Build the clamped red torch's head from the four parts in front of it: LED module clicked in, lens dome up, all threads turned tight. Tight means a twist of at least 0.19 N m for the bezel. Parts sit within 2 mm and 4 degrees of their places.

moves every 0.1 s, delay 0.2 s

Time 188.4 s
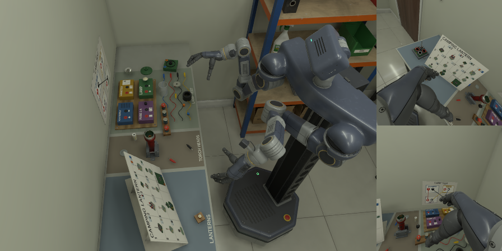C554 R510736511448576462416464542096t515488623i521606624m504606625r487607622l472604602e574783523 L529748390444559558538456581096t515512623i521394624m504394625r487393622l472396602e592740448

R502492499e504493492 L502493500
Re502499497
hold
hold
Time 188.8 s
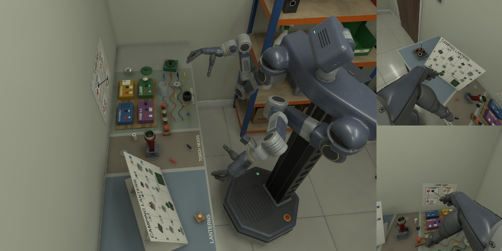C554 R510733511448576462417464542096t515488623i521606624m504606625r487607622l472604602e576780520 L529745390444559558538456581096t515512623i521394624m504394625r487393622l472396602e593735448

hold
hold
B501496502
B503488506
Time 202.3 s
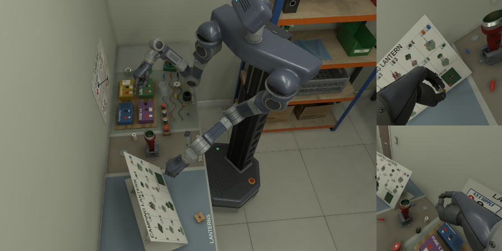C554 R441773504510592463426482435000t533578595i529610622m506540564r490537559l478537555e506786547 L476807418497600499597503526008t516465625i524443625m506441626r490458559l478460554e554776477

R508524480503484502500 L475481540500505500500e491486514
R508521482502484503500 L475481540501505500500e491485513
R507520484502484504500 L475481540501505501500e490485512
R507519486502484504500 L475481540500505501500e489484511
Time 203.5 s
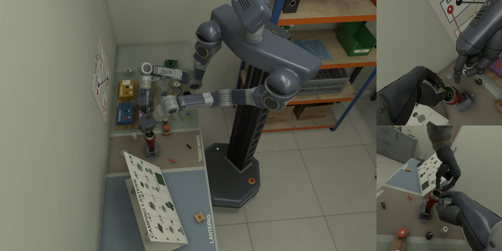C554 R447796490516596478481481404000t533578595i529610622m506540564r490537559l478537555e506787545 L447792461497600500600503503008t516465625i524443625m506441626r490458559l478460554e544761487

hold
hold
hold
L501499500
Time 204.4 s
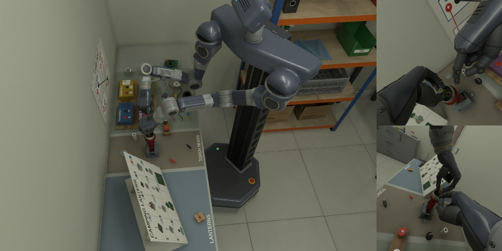C554 R448796490516596478482481403000t533578595i529610622m506540564r490537559l478537555e506787545 L447793461496600500600504503008t515465625i524443625m506441625r490458559l478460554e545762487

R501501495 L503505500
R501502490500499500500 L504510500
R501502488 L503510500
R500502489 L503507500
R500503489 L502506500
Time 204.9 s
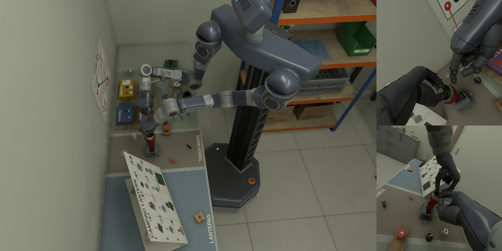C554 R448797486516596479483481403000t533578595i529610622m506540564r490537559l478537555e505787545 L448797461496600500600504503008t515465625i524443625m506441625r490458559l478460554e546763487

R501503489 L501505500
R501502488
R501502487
R500502486
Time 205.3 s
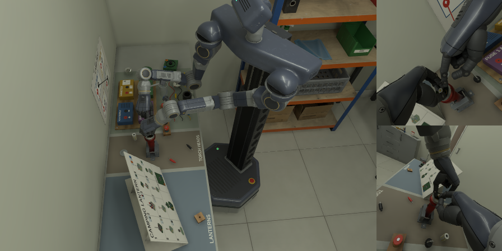C554 R447798482516596479483481403000t533578595i529610622m506540564r490537559l478537555e504787544 L448799461496600500600504503008t515465624i524443625m506441625r490458559l478460554e547764486

R501502487
R501504491
R501506496
R501506500
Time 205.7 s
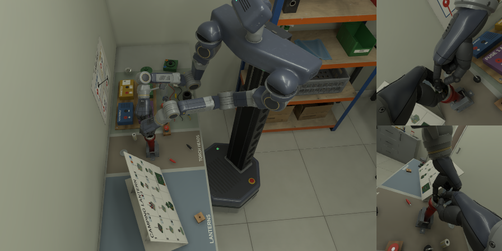C554 R447800476516596479483481403000t533578595i529610622m506540564r490537559l478537555e503787543 L448799461496600500600504503008t515465624i524443625m506441625r490458559l478460554e547764486

R502507503500500501500 L502500500
R502510503
R502511503
R502512504i498493503
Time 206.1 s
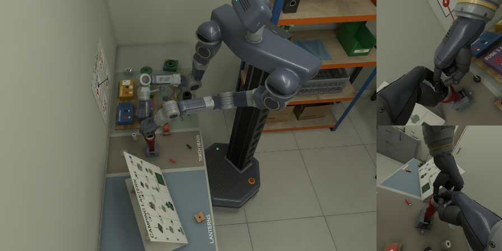C554 R447802476515596477483480404000t533578595i530615620m506540564r490537559l478537555e505787542 L448799461496600500600504503008t515465624i524443625m506441625r490458559l478460554e547764486

R502512506i497492503
R502513506i496486506
R501514505i495482508
R501515505
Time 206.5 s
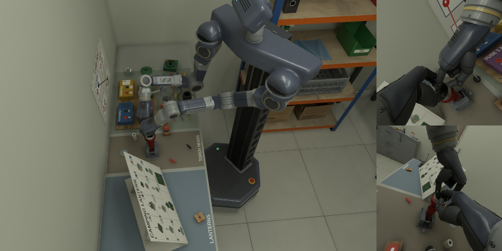C554 R447806478515596475483478404000t533578595i533625613m506540564r490537559l478537555e508788541 L448799461496600500600504503008t515464624i524443625m506441625r490458559l478460554e547764486

R502516505i493474511
Ri492474513
Ri491467514
Ri491468515 Li499504499m500505498
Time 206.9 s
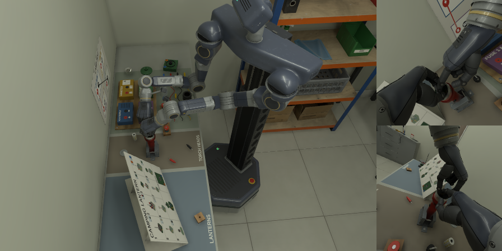C554 R448808478515595473483476404000t533578595i533628611m506540564r490537559l478537555e510788541 L448799461496600500600504503007t515464624i524442625m506441625r490458559l478460554e547764486

Ri492464514 Lt500496499
R500509503i491462514 Lt500497499i499502499m500503499
R500504500i491460513 Lt500499500i500501500m500501500
R499499496i491459513 L501497499t500501500i500499500m500499500
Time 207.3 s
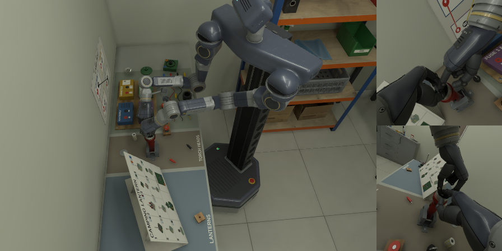C554 R448808478515595473484475404000t533578595i532626613m506540564r490537559l478537555e510788541 L448799461496600500600504503006t516464624i524443625m506442625r490458559l478460554e547764486

R498493492e485497507 L501496499t500502500i500497500m500498500
R498489492i493463509e482495507 L501494500t499504500i500496500m500496500e497496504
R498486497i494469505 L501492501t499506500i500495500m500495500
R499485503i495474503 L501490501t499515500i500488500m500488500r500501503l500500502
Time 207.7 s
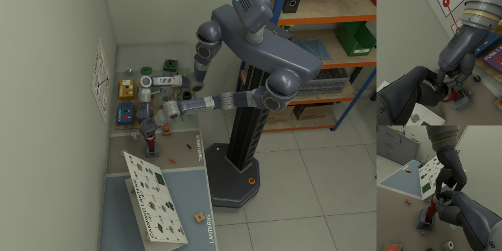C554 R447803474516596476484478404000t533578595i527604623m506540564r490537559l478537555e505787543 L448798460496600500600504503010t516465624i524440625m506439625r490458559l478460554e546764487

R501489513i497483500 L500488497t500519500i500482500m500483500r500501505l500500503
R502493521i501505500 L500485493l500500503
R503495523i504523497 L500486489r500501503
R504495523i504526496 L500490487r500500502l500500502
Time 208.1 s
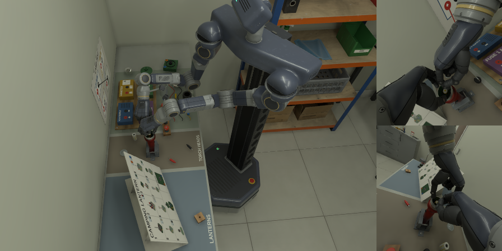C554 R447799478515596478483481403000t533577596i523581626m506540564r490537559l478537555e503787544 L448794460496600500600504503040t515481624i524426626m506425626r490459563l478460556e545762487

R503496519i504516496 L500495491r500500502
R502497515i503508498 Ll501501502
R502498509 Lr500501501
hold
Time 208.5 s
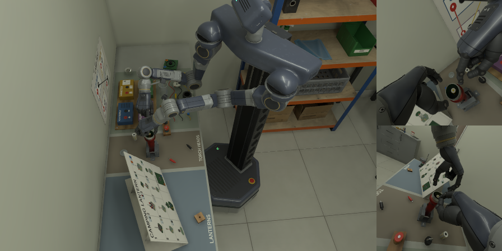C554 R447797487515596478483481403000t533578595i528608622m506540564r490537559l478537555e506787545 L447790455496600500600504503050t515486624i524421625m506420626r490459566l478460558e542760486

hold
hold
hold
hold
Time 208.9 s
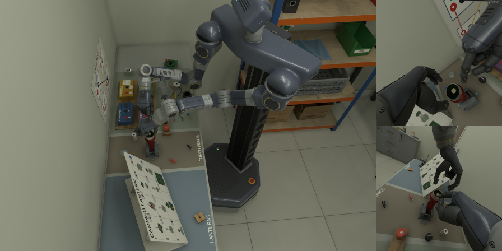C554 R447797488515596478483481403000t533578595i529610622m506540564r490537559l478537555e506787545 L447790456496600500600504503050t515486624i524421625m506420626r490460566l479461559e542760486

R501502493
R500505486
R500507481
R499508480
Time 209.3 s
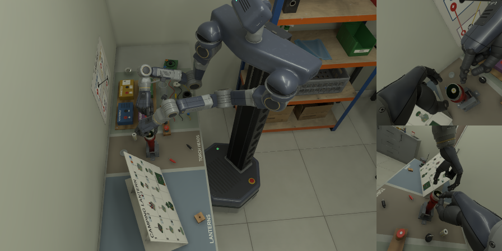C554 R447798485515596478483481403000t533578595i529610622m506540564r490537559l478537555e505787544 L447790456496600500600504503050t515486624i524421625m506420626r490460566l479461559e542760486

R500508486
R501507494
R502507498
R502507499
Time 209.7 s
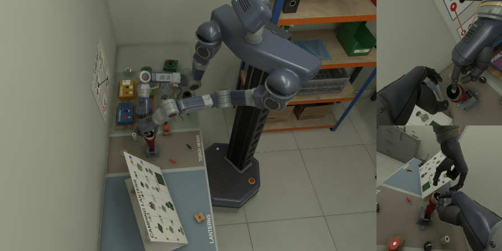C554 R446801479516596479483481403000t533578595i529610622m506540564r490537559l478537555e505787543 L447791455496600500600504503050t515486624i524421625m506420626r490460566l479461559e542760486

R501505498
R501503497i499500500
R501502496
R502502496
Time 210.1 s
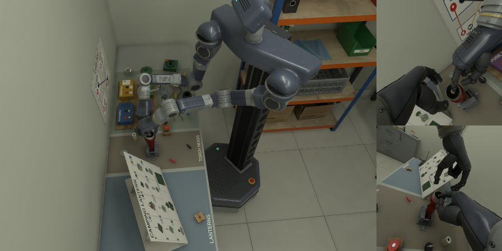C554 R446803478515596478483480403000t533578595i530613621m506540564r490537559l478537555e506787543 L447790456496600500600504503050t515486624i524421625m506420626r490460566l479461559e542760486

R502501497i499498501
Ri498497501
R501499501
R501496504
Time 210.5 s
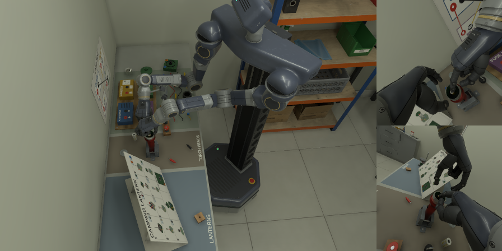C554 R447803477515596477483480404000t533578595i530612621m506540564r490537559l478537555e506787543 L447790456496600500600504503050t515486624i524421625m506420626r490460566l479461559e542760486

R501491506i499496501
R501487507i500498500
R503488514i501500500
R504490521e502499507
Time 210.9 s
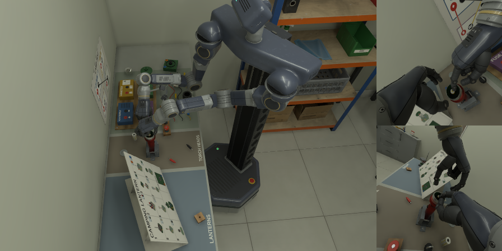C554 R446801479515596478483481403000t533578595i528608622m506540564r490537559l478537555e504787543 L447791455496600500600504503050t515486624i524421625m506420626r490460566l479461559e542760486

R504492520
R503495514
R502497507
hold
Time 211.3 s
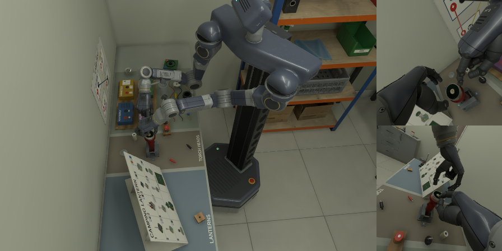C554 R447797487515596478483481403000t533578595i529609622m506540564r490537559l478537555e506787545 L447790456496600500600504503050t515486624i524421625m506420626r490460566l479461559e542760486

hold
hold
R500501491
R499503481
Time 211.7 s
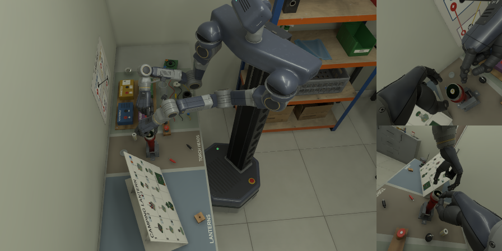C554 R447797488515596478483481403000t533578595i529609622m506540564r490537559l478537555e506787545 L447791456496600500600504503050t515486624i524421625m506420626r490460566l479461559e542760486

R498505473
R497507470
R498507475
R500507482
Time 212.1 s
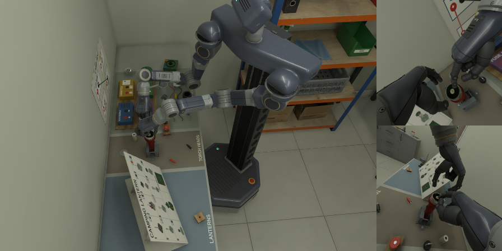C554 R446800476516596479483481403000t533578595i529609622m506540564r490537559l478537555e502786544 L447791456496600500600504503050t515486624i524421625m506420626r490460566l479461559e542760486

R501507491
R502508497
R502506501
R502503503
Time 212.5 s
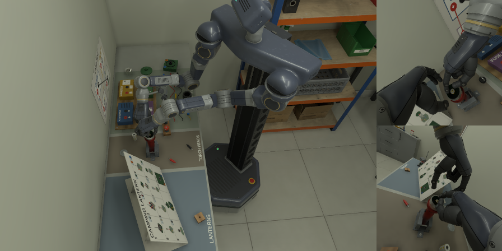C554 R446803473516596479483481403000t533578595i529609622m506540564r490537559l478537555e502786543 L447791456496600500600504503050t515486624i524421625m506420626r490460566l479461559e542760486

R503501504
R503500504i500499500
hold
hold
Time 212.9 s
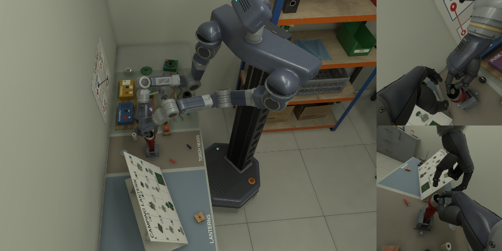C554 R446804474515596478483481403000t533578595i529612621m506540564r490537559l478537555e504787543 L447791456496600500600504503050t515486624i524421625m506420626r490460566l479461559e542760486

R501497498i499497501
R500494496i499496502
R500490498
R501488503i500500501
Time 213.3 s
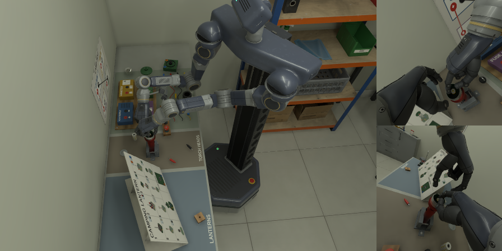C554 R446803473515596478483481403000t533578595i528610621m506540564r490537559l478537555e502787543 L447791456496600500600504503050t515486624i524421625m506420626r490460566l479461559e542760486

R503489512i500501500
R504492521
R505494526i500500499
R505495526
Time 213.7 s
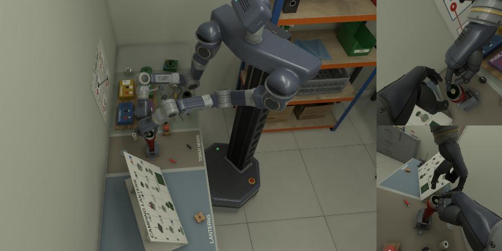C554 R446798480515596478483481403000t533578595i528609622m506540564r490537559l478537555e503786544 L447791456496600500600504503050t515486624i524421625m506420626r490460566l479461559e542760486

R504495520
R503497514
R503498507
hold
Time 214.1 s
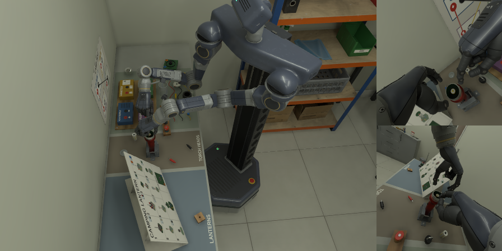C554 R447797488515596478483481403000t533578595i528609621m506540564r490537559l478537555e506787544 L447791456496600500600504503050t515486624i524421625m506420626r490460566l479461559e542760486

hold
hold
R501503492
R501506483
R502508479
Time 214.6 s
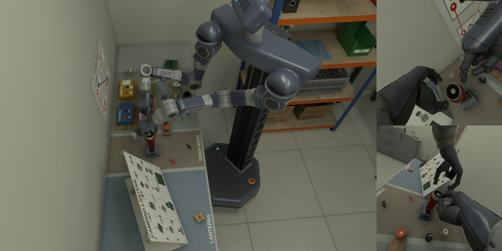C554 R447797487515596478483481403000t533578595i528609621m506540564r490537559l478537555e506787544 L447791456496600500600504503050t515486624i524421625m506420626r490460566l479461559e542760486

R502509481e499500500
R502509488
R501508496
R502507498
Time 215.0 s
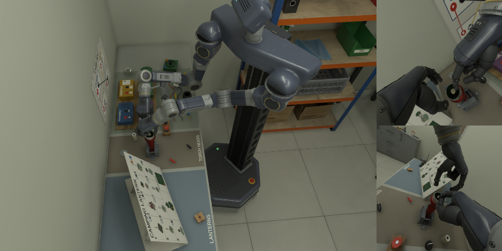C554 R448801479516596479483481403000t533578595i528609621m506540564r490537559l478537555e505787544 L447791455496600500600504503050t515486624i524421625m506420626r490460566l479461559e542760486

R501505498
R500502496
R500501496
R500501497i500499501
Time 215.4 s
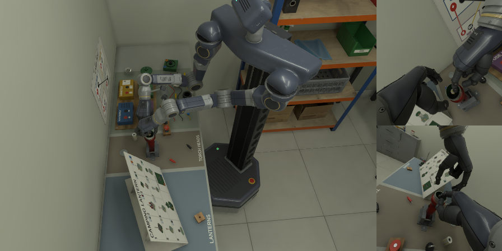C554 R447803478515596478483481403000t533578595i529610621m506540564r490537559l478537555e506787543 L447790456496600500600504503050t515486624i524421625m506420626r490460566l479461559e542760486

R501501498
R502499501
R503496503i499501500
R502491504i499501500
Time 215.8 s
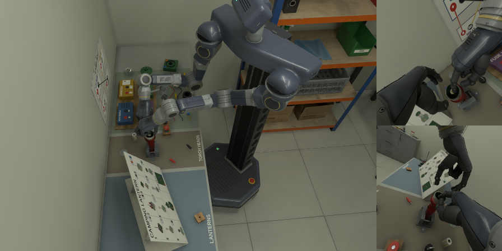C554 R447803478515596477483480403000t533578595i529609622m506540564r490537559l478537555e506787543 L447791456496600500600504503050t515486624i524421625m506420626r490460566l479461559e542760486

R502486507
R502487515
R501490521
R501493519
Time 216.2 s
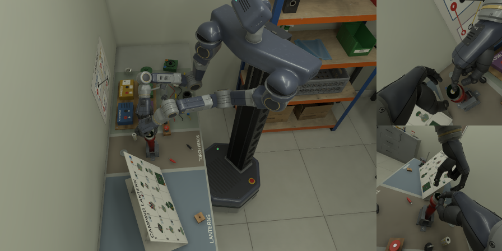C554 R447799482515596478483481403000t533578595i528610622m506540564r490537559l478537555e505787544 L447791455496600500600504503050t515486624i524421625m506420626r490460566l479461559e542760486

R502495514
R502497507
hold
R501499500
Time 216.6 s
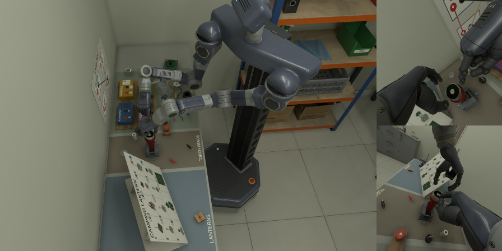C554 R447797488515596478483481403000t533578595i528610622m506540564r490537559l478537555e506787545 L447791456496600500600504503050t515486624i524421625m506420626r490460566l479461559e542760486

hold
R501500498
R501501490
R501503481
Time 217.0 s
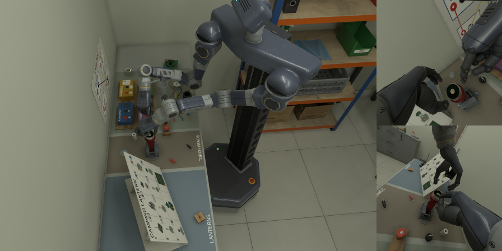C554 R447797488515596478483481403000t533578595i528610622m506540564r490537559l478537555e506787545 L447791456496600500600504503050t515486624i524421625m506420626r490460566l479461559e542760486

R501505474
R500506470
R501506474
R501507482
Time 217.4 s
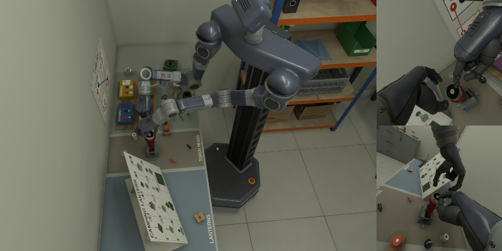C554 R447799479516596479483481403000t533578595i528610622m506540564r490537559l478537555e503787544 L447791456496600500600504503050t515486624i524421625m506420626r490460566l479461559e542760486

R501508491
R502508497
R502506501
R501504503i500499500
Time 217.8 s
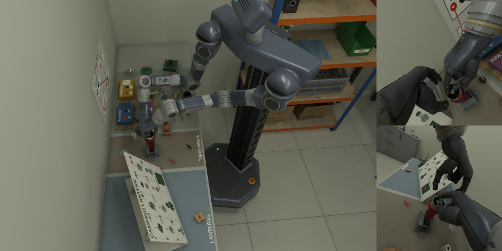C554 R447803472515596478483481403000t533578595i529611621m506540564r490537559l478537555e503787542 L447791456496600500600504503050t515486624i524421625m506420626r490460566l479461559e542760486

hold
hold
hold
Ri499495502
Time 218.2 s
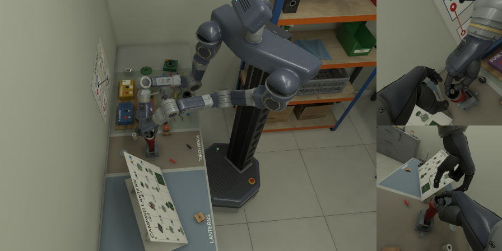C554 R447803473515596477483480403000t533578595i530614620m506540564r490537559l478537555e504787542 L447791456496600500600504503050t515486624i524421625m506420626r490460566l479461559e542760486

Ri499494502
R501498500i498493502
R502496500i498492503
hold
R501499501i500501500
R501501501i501503499
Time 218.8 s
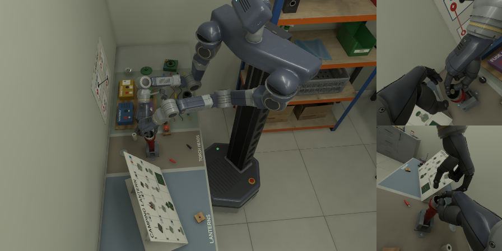C554 R447803473515596478483481403000t533578595i528607622m506540564r490537559l478537555e504787542 L447791456496600500600504503050t515486624i524421625m506420626r490460566l479461559e542760486

R502502501
R502501501i500502499
R501500501
hold
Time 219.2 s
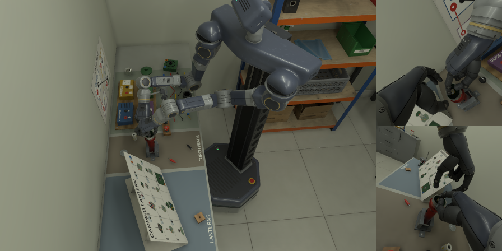C554 R447803473515596478483481403000t533578595i529610621m506540564r490537559l478537555e504787542 L447790456496600500600504503050t515486624i524421625m506420626r490460566l479461559e542760486

hold
R501501501
R501503502i500499501
R502502502
R502501502
